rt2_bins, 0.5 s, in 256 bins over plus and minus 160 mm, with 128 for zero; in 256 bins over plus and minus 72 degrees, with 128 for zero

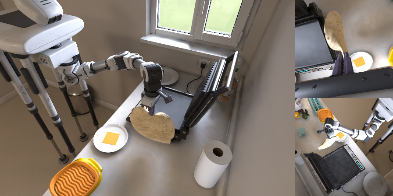R 830 -86 269, 0 1 -100, -1 -100 -1, 4. Camera 1064 -603 880, -33 66 -68, 89 45 1

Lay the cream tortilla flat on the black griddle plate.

0 132 218 118 128 128 128 240
